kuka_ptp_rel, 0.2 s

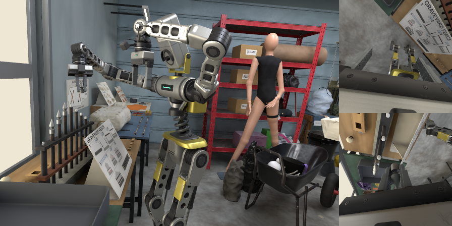R joints 102 34 -77 73 -71 97 137, 517 -142 445, 0 35 -94, -100 4 1, 20. L joints 145 44 -113 105 131 -98 56, 358 188 505, 0 0 -100, 0 -100 0, 110. Torso joints 466. Base. Camera 733 966 541, -55 -82 -17, -83 55 7

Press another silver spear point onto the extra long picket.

R: PTP_REL {A1 -0.77, A2 -5.28, A3 -1.40, A4 -9.45, A5 -2.25, A6 -1.18, A7 -2.58}
R: GRIP(0.3)
L: PTP_REL {A1 0.00, A2 0.05, A3 -0.01, A4 0.02, A5 -0.01, A6 -0.01, A7 -0.02}
